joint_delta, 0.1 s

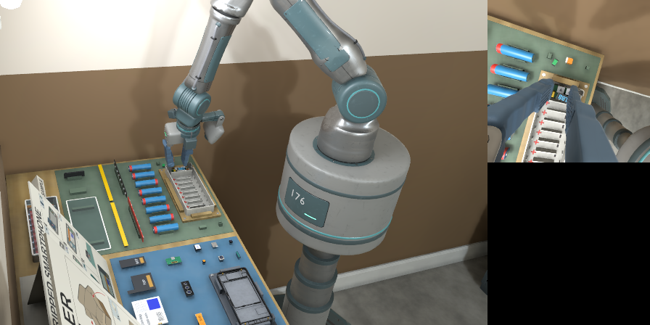R joints 43 40 125 -56 20 -57, 310 -353 52, -15 -25 -96, -93 38 5, 27. Torso joints 284. Base. Camera 1198 658 958, -63 -55 -55, -71 69 13

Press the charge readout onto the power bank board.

R442510512294570756500 B500500500
